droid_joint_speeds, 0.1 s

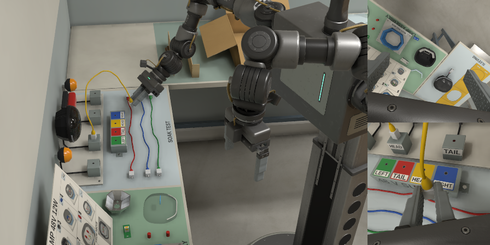R joints 71 87 -136 99 29 -10 -95, 429 -602 104, 80 2 -60, 3 -100 0, 17. L joints 144 20 -135 84 -77 51 139, 539 275 539, 0 0 -100, 0 100 0, 110. Torso joints 856. Base. Camera 1126 1038 1397, -39 -68 -62, -87 48 1

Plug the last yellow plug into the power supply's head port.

[-0.97, -0.40, 0.98, -0.55, 0.37, 0.03, 0.08, 1.00, 0.04, 0.02, 0.03, 0.06, -0.02, -0.01, 0.03, 0.00, -0.006, 0.000, 0.000, 0.00]
